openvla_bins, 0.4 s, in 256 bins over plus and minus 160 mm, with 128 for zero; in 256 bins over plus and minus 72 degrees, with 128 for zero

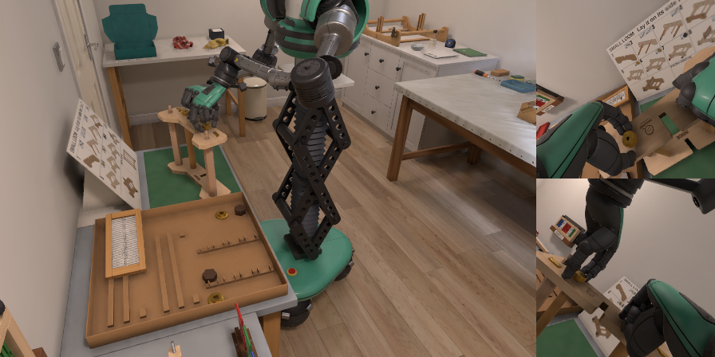R -263 -212 1277, -40 92 0, -48 -21 -85, 0, tips 21 44 80, 16 52 126, 6 44 74, -10 41 66, -22 39 59. L -196 -169 1194, 2 84 54, 80 -33 50, 31, tips 11 -24 124, 24 -69 126, 6 -69 126, -10 -40 66, -21 -39 59. Base. Camera 750, 0 -84 -54

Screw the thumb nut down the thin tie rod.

128 128 128 128 128 128 0 128 128 128 129 127 128 128 128 128 128 128 128 128 128 128 128 128 128 128 122 125 84 130 127 128 128 128 128 128 128 128 128 128 128 128 128 128 128 128 128
